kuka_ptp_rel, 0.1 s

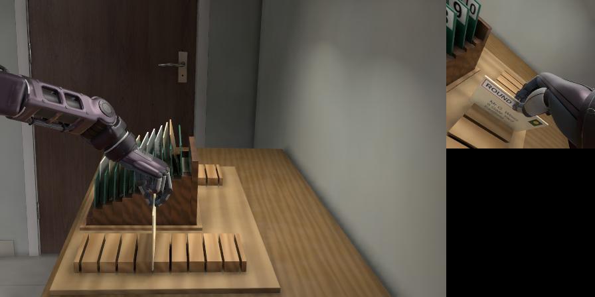R joints 105 59 -121 110 -131 48 -106, 543 -231 137, 8 3 -100, 100 -2 8, 0, tips 12 34 104, 19 45 105, 5 46 105, -9 36 47, -18 35 43. Torso joints 653. Base. Camera 574 -1237 521, 10 96 -26, 100 -9 4

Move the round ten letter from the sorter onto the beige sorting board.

PTP_REL {A1 -0.43, A2 -0.31, A3 0.05, A4 0.00, A5 -0.78, A6 0.30, A7 0.52}
